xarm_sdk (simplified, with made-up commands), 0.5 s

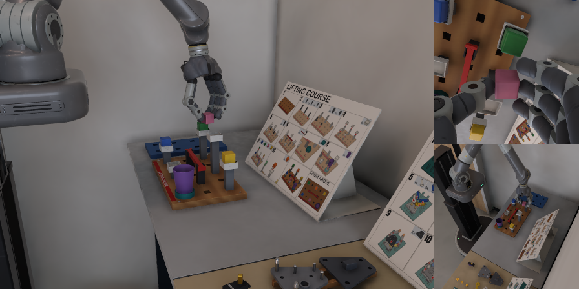R 510 172 986, 10 -9 -99, 96 28 7, 26, tips 0 -26 176, 30 20 177, 0 24 178, -30 20 178. Base. Camera 165 -952 1282, 30 90 -32, 95 -32 -1
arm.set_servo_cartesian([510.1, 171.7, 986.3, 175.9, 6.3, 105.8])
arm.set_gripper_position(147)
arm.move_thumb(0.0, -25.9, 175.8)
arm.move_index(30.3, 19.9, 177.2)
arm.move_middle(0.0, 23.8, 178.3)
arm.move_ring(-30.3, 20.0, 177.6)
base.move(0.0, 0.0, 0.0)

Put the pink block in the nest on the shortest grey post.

arm.set_servo_cartesian([406.6, 109.8, 950.5, 176.5, 6.8, 92.9])
arm.set_gripper_position(64)
arm.move_thumb(0.0, -22.5, 174.9)
arm.move_index(30.3, 19.8, 177.9)
arm.move_middle(0.0, 19.7, 177.3)
arm.move_ring(-30.3, 19.9, 177.6)
base.move(0.1, 0.0, 0.0)
